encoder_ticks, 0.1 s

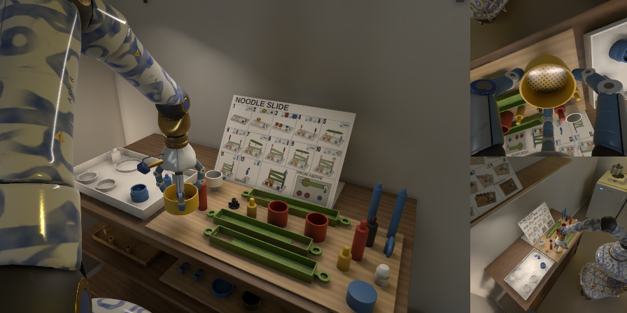R joints -25 42 -27 96 29 42 -36, 577 65 114, 10 4 -99, 93 35 11, 83, tips 0 -52 147, 43 24 146, -42 23 146. Torso joints 572. Base. Camera -61 -200 554, 88 17 -44, 19 -98 0
1758,2530,1746,3141,2378,2530,1643,83,0,-52,147,43,24,146,-42,23,146,572,0,0,2048

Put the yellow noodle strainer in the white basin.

1743,2484,1724,3125,2345,2588,1670,68,0,-37,146,22,13,143,-21,12,142,572,0,0,2048
